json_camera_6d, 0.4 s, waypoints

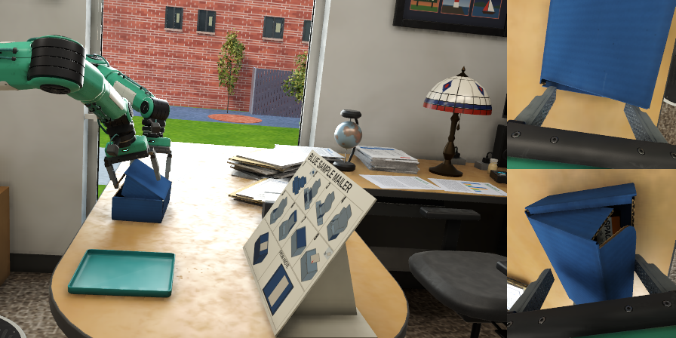R -331 30 1552, 17 86 47, -98 19 0, 110. L -324 21 1702, -8 100 -3, -99 -8 -7, 96. Base. Camera 502, 9 -97 -22
{"right": {"position": [-0.331, 0.030, 1.552], "rotation": [0.092, 0.465, -0.880, -0.981, 0.192, -0.001], "gripper": 0.110}, "left": {"position": [-0.324, 0.021, 1.702], "rotation": [0.076, -0.028, -0.997, -0.994, -0.078, -0.074], "gripper": 0.096}, "base": [0.000, 0.000, 0.000]}

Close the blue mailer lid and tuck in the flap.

{"right": {"position": [-0.329, 0.032, 1.554], "rotation": [0.097, 0.471, -0.877, -0.981, 0.192, -0.005], "gripper": 0.073}, "left": {"position": [-0.326, 0.034, 1.704], "rotation": [0.071, -0.016, -0.997, -0.995, -0.072, -0.070], "gripper": 0.096}, "base": [0.000, 0.000, 0.000]}
